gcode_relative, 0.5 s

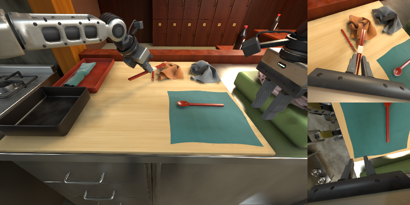R 348 -256 110, 0 0 -100, 100 -3 0, 30. L 619 24 82, 46 -42 -78, -68 -73 0, 15. Base. Head 0 40. Camera 125 0 315, 77 0 -64, 0 -100 0

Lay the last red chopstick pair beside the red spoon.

T2 G91 G1 X-51.9 Y-60.4 Z-0.4 A0.9 B0.4 C-18.8 S9.6
